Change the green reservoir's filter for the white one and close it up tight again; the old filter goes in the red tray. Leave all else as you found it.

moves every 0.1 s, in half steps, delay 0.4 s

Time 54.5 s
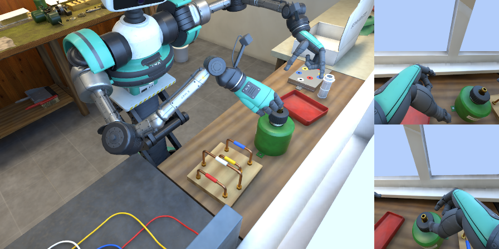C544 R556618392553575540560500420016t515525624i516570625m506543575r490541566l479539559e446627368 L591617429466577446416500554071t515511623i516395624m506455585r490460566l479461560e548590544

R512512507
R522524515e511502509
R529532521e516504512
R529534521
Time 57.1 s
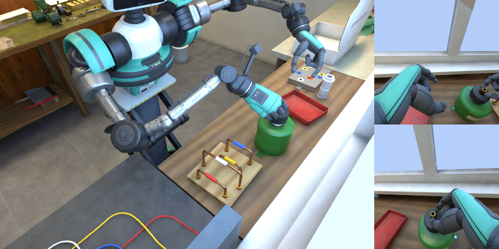C544 R564628398553575540560500420004t515533624i516562625m506543575r490541566l479539559e450629372 L591617429466577446416500554032t515486625i515420626m506457575r490460566l479461560e548591544

R500488500t501506498i501493498m500500497r500500497 Li500499500
R499476502t501507498m500500497r500500497l501500498
R499468502t501508498i501493498m500500497l501501498
R499462502m500500497r500500497l501501498
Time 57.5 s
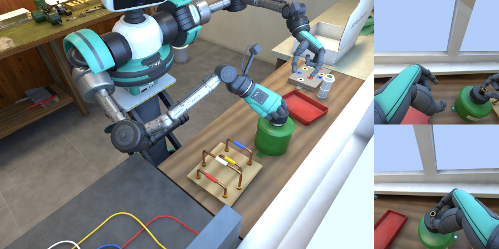C544 R564628398553575540560500420002t515535624i516561625m506543573r490541564l479539558e450629372 L591617429466577446416500554028t515483624i515424625m506457574r490460566l479461560e548591544

R498452499t501510497i501491497m500500497r500501497l500500498
R498438499t502511497i502489497m500500497l500500498
R500424500t502512496i502488496m500500497r500501497l500500498
R497414500t502514495i502486495m500500497l500501498e524450496 L498500499
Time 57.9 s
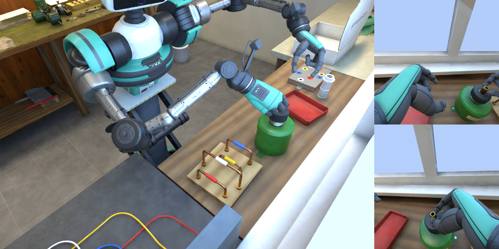C544 R564624398553575540560500420002t515535624i515561625m507543569r490541561l479540555e451628372 L591617429466577446416500554029t515484624i515423626m506457574r490460567l479461560e548591544

R489414491500502500500m500500497e515450491 L488502490500498500500
R475422480500506500500t502514495i502486495m500501498r500501499e501456483 L475506477500494500500
R451448458500510500500l500501499e474474469 L458512459500488500500
R429476441500516500500e448494459 L446518446500484500500
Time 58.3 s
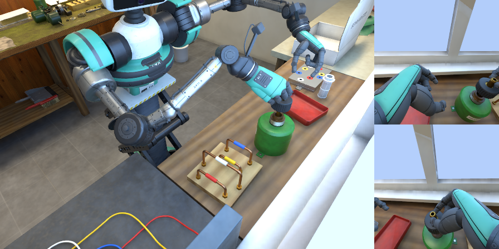C544 R564612398553575540560500420002t515535624i516560625m507544566r490541558l479540552e455622372 L591617429466577446416500554029t515484624i515423626m506457574r490460567l479461560e548591544

R417494428500518500500e433510456 L434522435500482500500
R414500428500518500500 L430522431500482500500
R415502430500518500500e424508460 L433524433500482500500
R420502431500518500500e422502463 L441518440500482500500
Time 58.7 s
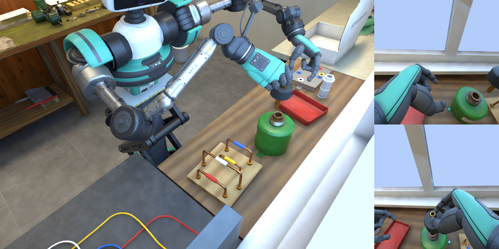C544 R558599392555575537556500417002t515535624i516560625m507544563r490542556l478542551e455614369 L586619424469577444413500549029t515484624i515423626m506457574r490460567l479461560e548590543

R423500433500516500500 L455516454500486500500
R428500440499514502500 L468510469499490502500
R444500455499512502500 L484504485r500500499
R464498471500508500500
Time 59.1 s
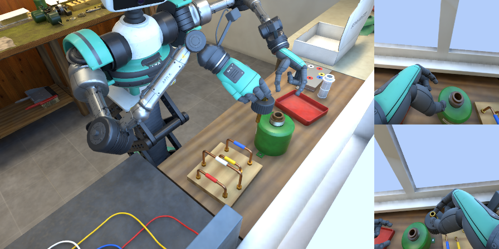C544 R542599378560575530545500411002t515535624i516560625m507545563r490542556l478542551e441616361 L573623411476577441408500538029t515484624i515423626m506457574r490460567l479461560e552587535

R483498486
hold
hold
hold
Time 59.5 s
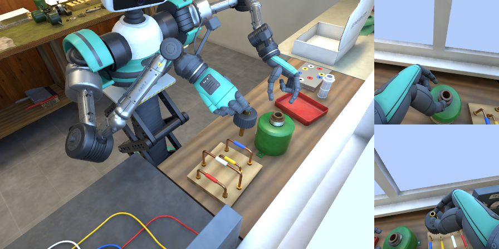C544 R529599367562575524537500407002t515535624i516560625m507545563r490542556l478542551e428617356 L567625405479577440405500532029t515484624i515423626m506457574r490460566l479461560e555584528

L497510495
L494522488
L491536480e507494472
L490538474e509494469
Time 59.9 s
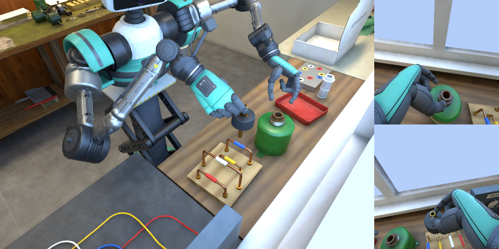C544 R528599365562575524536500407002t515535624i516560625m507545563r490542556l478542551e425617356 L568625405479577440405500532029t515484624i515423626m506457574r490460566l479461560e555584528

L492534478e511502470
L494524482
L494516488
L495514491
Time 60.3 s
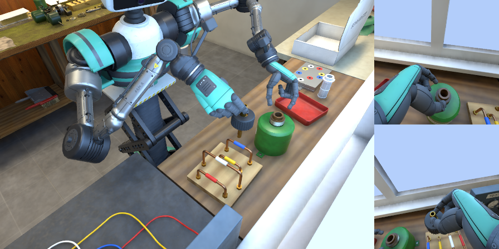C544 R528599366562575524536500407002t515535624i516560625m507545563r490542556l478542551e425617356 L566630402479577440405499532029t515484624i515423626m506457574r490460566l479461560e556584525

L497508495
hold
hold
hold
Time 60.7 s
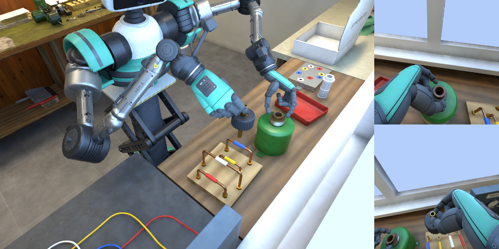C544 R528599366562575524536500407002t515535624i516560625m507545563r490542556l478542551e425617356 L565635399479577440405500532029t515484624i515423626m506457574r490460566l479461560e557585520

hold
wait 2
L502498501
hold
hold
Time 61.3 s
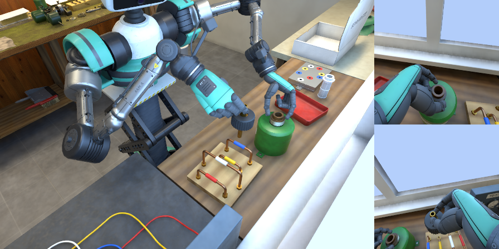C544 R528599366562575524536500407002t515535624i516560625m507545563r490542556l478542551e425617356 L565636398479577440405500532029t515484624i515423626m506457574r490460566l479461560e557585519

hold
Lt500495500i500505500
hold
Li500505500
Lt500496500i500506500
hold
Lt500497500i500506500
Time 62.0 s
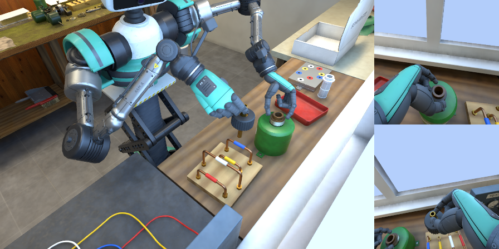C544 R528599366562575524536500407002t515535624i516560625m507545563r490542556l478542551e425617356 L565636398479577440405500532028t515483624i515424626m506457574r490460566l479461560e557585520

Lt500496500i500501499
hold
Lt500498500i500506499
Lt501493498i501513498m500500498r500499498l500499498
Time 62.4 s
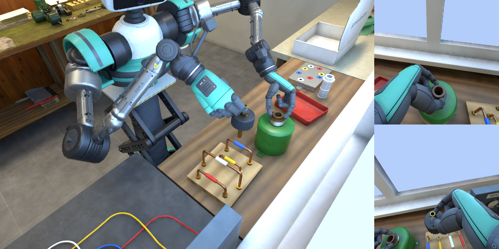C544 R528599366562575524536500407002t515535624i516560625m507545563r490542556l478542551e425617356 L565636398479577440405500532019t515477624i515430626m506457574r490460566l479461560e557585520

Lt501487497i502518496m500500497r500500497l500500497
Lt501486496i502518495m500500497r500500497l501500497
L497492500t501485496i502518495m500500497r500500497l501500498
L497480500m500500497r500500497l501499498
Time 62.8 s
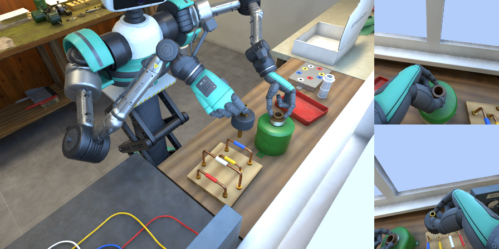C544 R528599366562575524536500407002t515535624i516560625m507545563r490542556l478542551e425617356 L565636398479577440405500532017t515476624i515430625m506457574r490460566l479461560e557585520

L497464500m500500497r500500497l500500498
L499454502m500500497r500500497l500500498
L497440500
L499424502m500500497r500499497l500499498e492468504
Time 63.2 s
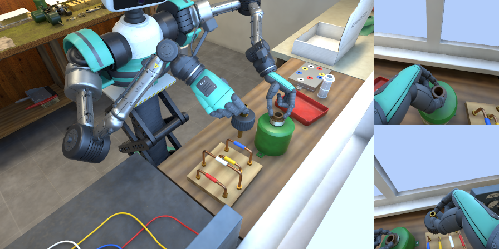C544 R528599365562575524536500407002t515535624i516560625m507545563r490542556l478542551e425617356 L565636398479577440405500532016t515475624i515431626m506457570r490460562l479461556e557585520

L499408502500500500500
L499404502
L509416515500494500500m500499498r499499499l500499499
L530442539500486500500
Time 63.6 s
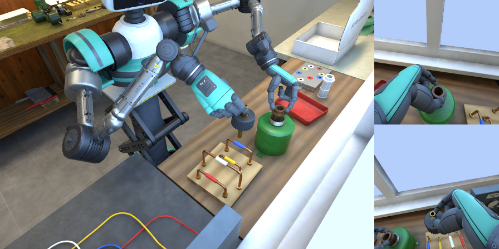C544 R528599365562575524536500407002t515535624i516560625m507545563r490542556l478542551e425617356 L565628398479577440405500532016t514475624i515431626m506457566r490460559l479460554e557583521

L552474562500478500500
L567502577500474500500m500499499r500499499l500499499
L570524582500472500500e484528559
L570538582500474500500
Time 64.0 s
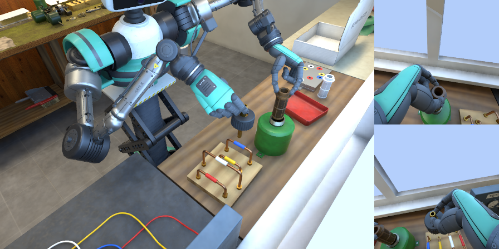C544 R528599365562575524536500407002t515535624i516560625m507545563r490542556l478542551e425617356 L566610399480577439405500531016t514475624i515433626m506456564r490459557l479459552e555577522

L566546578500476500500
L564556577500478500500
L564560574501480498500
Rt503514495m500501499r499501499 L562562573501482498500
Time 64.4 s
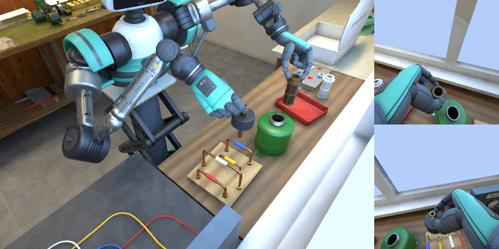C544 R528599366562575524536500407002t515535624i516560625m507545563r490542556l478542551e425617356 L578609413490577437401500515016t514475624i515433626m506455562r490458556l478458551e553581532

L559562570502484501500
L556560568500484500500
L547550556500486500500
L534536540500490500500
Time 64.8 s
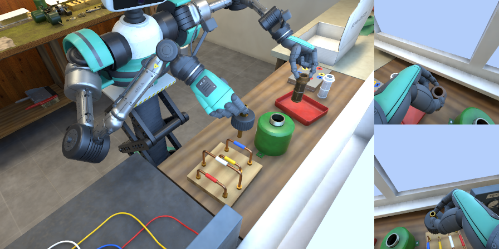C544 R528599365562575524536500407002t515535624i516560625m507545563r490542556l478542551e425617356 L592619427500577436400500500016t514475624i515433626m506455562r490458556l478458551e549589542

L520518523500494500500
L508508512501496498500
hold
hold
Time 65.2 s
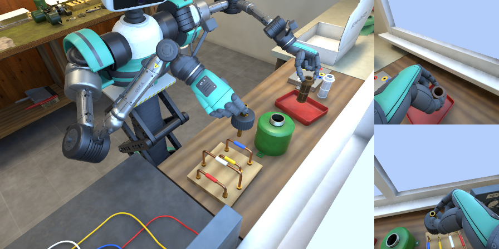C544 R528599366562575524536500407002t516535624i516560625m507546562r490543556l478542551e425617356 L604631441507577437401500489016t514475624i515433626m506455562r490458556l478458551e545595549

hold
hold
hold
L500512500
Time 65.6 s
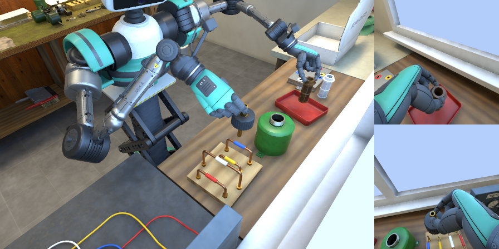C544 R528599366562575524536500407002t516535624i516560625m507546562r490543556l478542551e425617356 L606634444509577437401500486016t514475624i515433626m506455562r490458556l478458551e544596550

L500528500
L500542500
L497544500
L499536502
Rt501513496i502485495 L499524502
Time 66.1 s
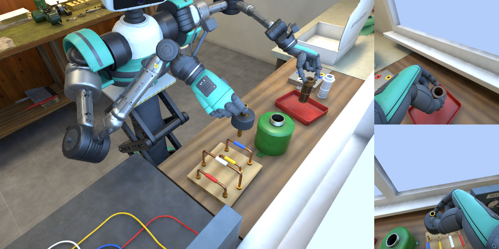C544 R528599366562575524536500407002t516535624i516560625m507546562r490543556l478542551e425617356 L606634444509577437401500486016t514475624i515433626m506455562r490458556l478458551e544595550

L500516500
L500514500
L500510500
L499504502
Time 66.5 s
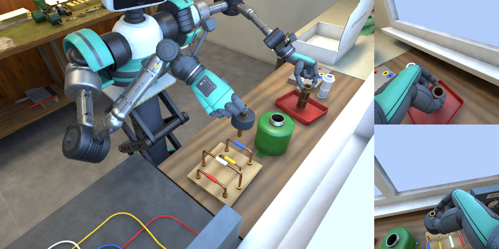C544 R528599366562575524536500407002t516535624i516560625m507546562r490543556l478542551e425617356 L606643443509577437401500486016t514475624i515433626m506455562r490458556l478458551e544596549

hold
hold
hold
Lt500492498i501508498
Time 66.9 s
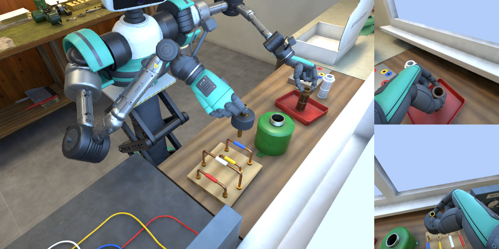C544 R528599366562575524536500407003t516535624i516560625m507545562r490543556l478542551e425617356 L607645443509577437401501486017t515475624i515433625m506455562r490458556l478458551e545596549

Lt500499500i500500501
Lt500501500i500499500
Lt500501500i500498500
Lt500502500i500498499
Lt500503500i500497500
Lt500509500i500490500m500501504r500500503l501502502
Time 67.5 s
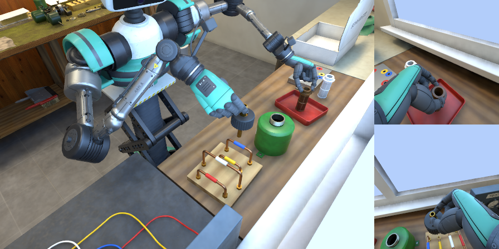C544 R528599366562575524536500407003t516535624i516560625m507545562r490543556l478542551e425617356 L606645443510577437401501486018t515476624i515432626m506455562r490458556l478458551e545596549

Lt500510500i501488500m500502507r500501504l500501503
Lt500507500i500493500m500501508r500503504l501502506
Lt500501500m500500507r500501505l500501504
Li500501500m500500505
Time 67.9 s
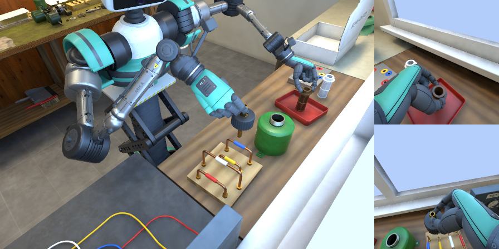C544 R528599365562575524536500407003t516535624i516560625m507545562r490543556l478542551e425617356 L606646444509577437401500486021t515478624i515430625m506455562r490458556l478458551e545596549

Lr500500504l500500502
L499488502m500500502r500500502
L498472506r500500502l500500502
L501454511r500500502
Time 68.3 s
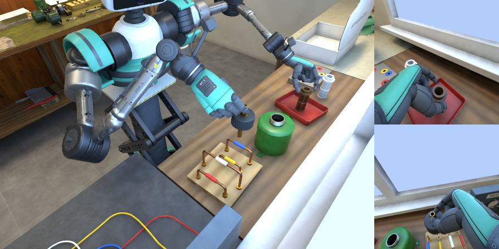C544 R528599366562575524536500407003t516535624i516560625m507545562r490543556l478542551e425617356 L606646444509577437401500486034t515487624i515420626m506457571r490460561l479460556e545596549

L506442518
L521440532500496500500
L542446549497490500500l501501501
L564462567497486500500
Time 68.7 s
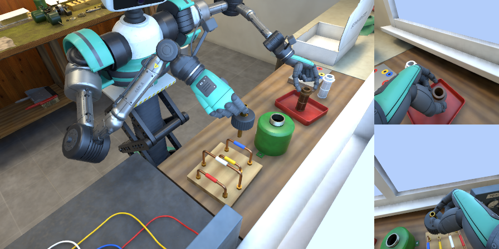C544 R528599365562575524536500407003t516535624i516560625m507545562r490543556l478542551e425617356 L606643444509577437401500486032t515486624i515420625m506457574r490460565l478460558e544596549

L580478579497482500500
L583500582498482499500
L578526578497482498500e491510505
L562538563498484499500e496510502
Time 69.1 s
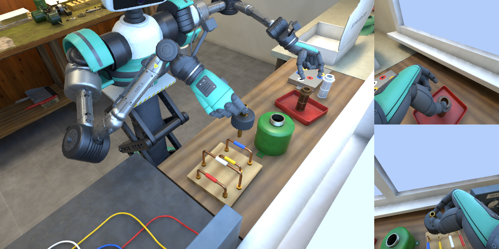C544 R528599365562575524536500407003t516535624i516560625m507545562r490543556l478542551e425617356 L610632450511577437401500483032t515486624i515420625m506457574r490460566l478461559e541597553

Rt501515495 L543532545498488499500
L526516526
L511508512
hold
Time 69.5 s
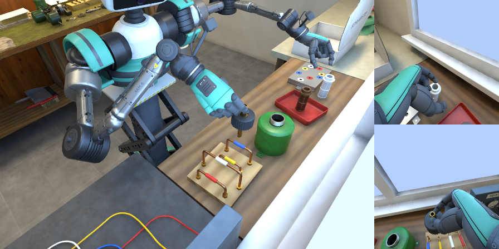C544 R528599366562575524536500407003t516535624i516560625m507545562r490543556l478542551e425617356 L627632465518576437404500472032t515486624i515420625m506457574r490460566l479461560e539598555

hold
hold
hold
L502508494t500498500i500502500
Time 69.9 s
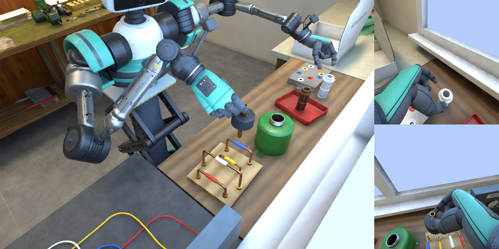C544 R528599366562575524536500407003t515535624i516560625m507545562r490543556l478542551e426618355 L633636471522575438406500467032t515486624i515420625m506457574r490460566l479461560e539599555

L504520485t500495500i500505500m500500499r500500499l500500499
L508532478t500498500i500502500m500499500l500499500
L510536475t500495500i500505500m500500499l500500499
L509530476t500501500i500499500m500500501l500500501
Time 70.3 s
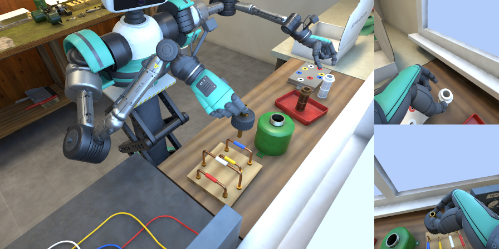C544 R528599366562575524536500407003t515535624i516560625m507545562r490543556l478542551e426618355 L634637471522575438406500467032t515486624i515420625m506457574r490460566l479461560e539599555

L505522484
L504516488
L503514490
hold
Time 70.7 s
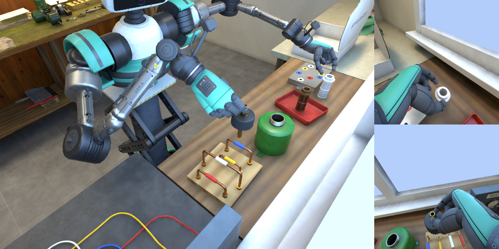C544 R528599366562575524536500407003t515535624i516560625m507545562r490543556l478542551e426618355 L635642467522575438406500467027t515482624i515424626m506456574r490460566l479461559e542598551

L500502497
hold
hold
hold
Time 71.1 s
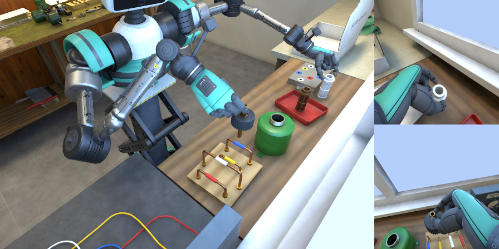C544 R528599366562575524536500407003t515535624i516560625m507545562r490543556l478542551e426618355 L636646464522575438406500467029t515483624i515423626m506456575r490460566l479461560e545597549

Lt500497500i500503500
Lt500495500i500505500
Li500505500
Lt500496500i500505500
Lt500496500i500505500
Li500506500
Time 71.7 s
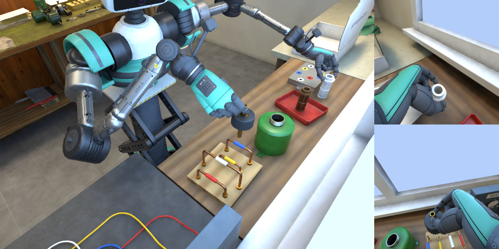C544 R528599366562575524536500407003t515535624i516560625m507545562r490543556l478542551e426618355 L636646464522575438406500467028t515483624i515423626m506456575r490460566l479461560e545597548

Lt500496500i500506500
Lt500498500i500503499l500500499
Lt501493499i501508498m500500498r500500499l500500498
Lt501487497i502512496m500500497r500500497l501500497
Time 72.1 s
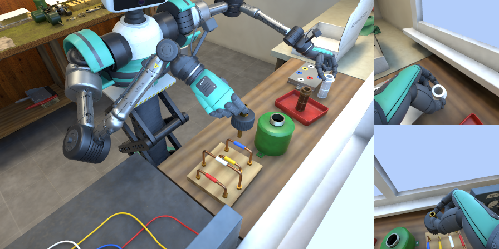C544 R528599366562575524536500407003t515535624i516560625m507545562r490543556l478542551e426618355 L636646464522575438406500467020t515478624i515429626m506456575r490460566l479461560e545597548

L500496500t501485496i502513496m500500497
L500486500t501484496i502515496m500500497r500500497l501499497
L498470499m500500497r500500497
L494450495500502500500i501517496m500500497l500500498
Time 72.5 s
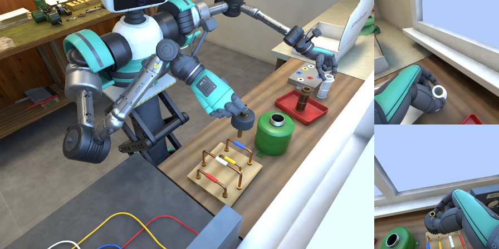C544 R528599366562575524536500407003t515535624i516560625m507545562r490543556l478542551e426618355 L636646464522575438406500467018t515477625i515432625m506456574r490460565l478461559e545597548

L491432493500506500500m500500497r500500497l500500498
L488410490500508500500i502517495m500500497l500500498
L486394486500510500500i503517495m500500497r500499497l500499498
L481388482500512500500m500500497l500499498
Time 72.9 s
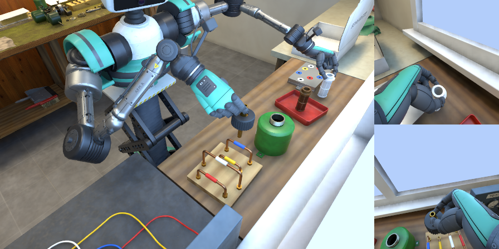C544 R528599366562575524536500407003t515535624i516560625m507545562r490543556l478542551e426618355 L636644464522575438406500467016t516475624i516431626m506456570r490460562l479460556e545597549

L478390477500512500500
L465400467500514500500t500485496m500499498r499499499l500499498
L451412453500516500500
L438438440500518500500
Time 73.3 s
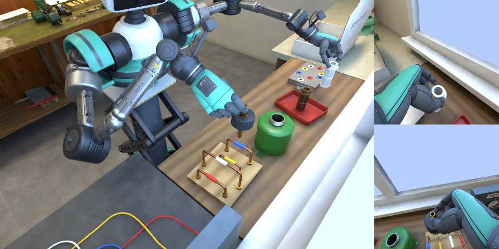C544 R528599366562575524536500407003t515535624i516560625m507545562r490543556l478542551e426618355 L634628462519575437404500471016t516475624i515432626m506456566r490460559l479460553e544596550

L427462428499520502500m500500499r500499499
L420484423499522502500
L419494422500522500500e508486483
L420500421500520500500e509482482
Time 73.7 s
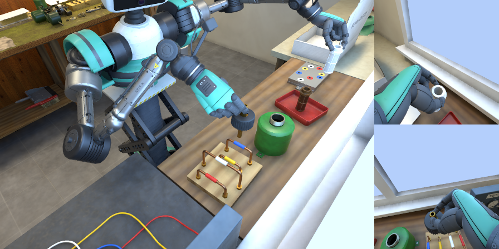C544 R528599366562575524536500407003t515535624i516560625m507545562r490543556l478542551e426618355 L627608456513575435402500481017t515475624i515432626m506455564r490459557l478459551e545593548

L420500421500520500500e510482478
L417502421500520500500e514482473
L417502421500520500500
L420498421499520502500
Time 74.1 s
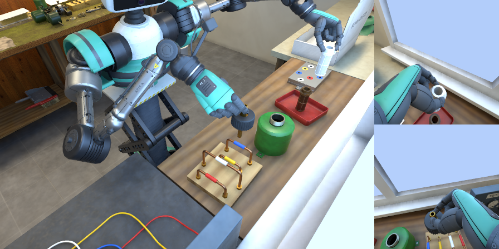C544 R528599366562575524536500407003t515535624i516560625m507545562r490543556l478542551e425618355 L611603441504575434400500495017t515475624i515432626m506455563r490458556l478458551e547591545

L419500422499522502500
L417500421500522500500
L417500421500520500500e517474450
L422500425500518500500e516474448
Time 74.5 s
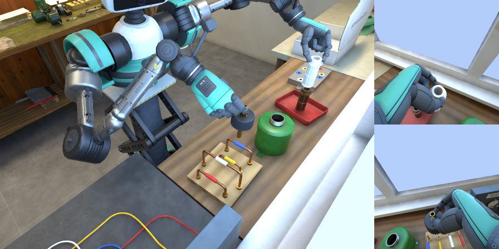C544 R528599365562575524536500407003t515535624i516560625m507545562r490543556l478542551e425618355 L595603425495575434400500508017t515475624i515432626m506455563r490458556l478458551e550587540

L428500433500516500500e513476449
L444500448498514499500e508482461
L463500466497510500500
L483498483
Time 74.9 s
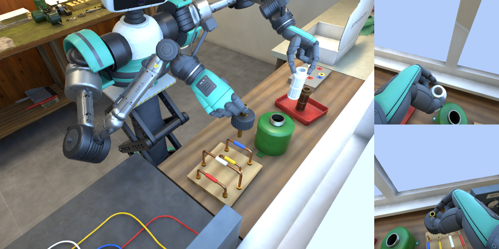C544 R528599366562575524536500407003t515535624i516560625m507545562r490543556l478542551e426618355 L578604410485575436402500522017t515475624i515432626m506455563r490458556l478458551e554583530

hold
L499498502
hold
hold
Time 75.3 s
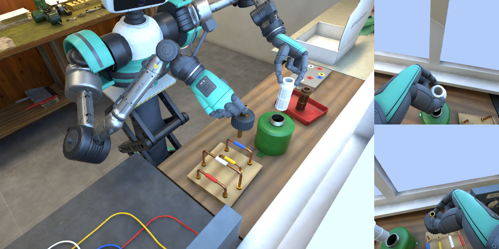C544 R528599365562575524536500407003t515535624i516560625m507545562r490543556l478542551e426618355 L566604399480575437405500531017t515475624i515432626m506455563r490458556l478458551e556579522

L502512501
L502526501
L503534502
L504532501
